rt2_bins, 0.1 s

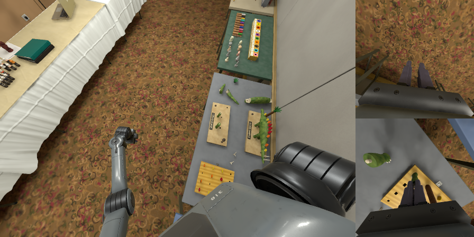R -181 -197 79, 0 0 -100, -6 100 0, 6. L 531 133 108, 1 -1 -100, 86 -50 1, 20. Base. Camera 206 -31 995, 30 -20 -93, -56 -83 0

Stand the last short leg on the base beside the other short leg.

0 128 128 131 128 128 128 255 128 128 128 128 128 128 201 128 128 128
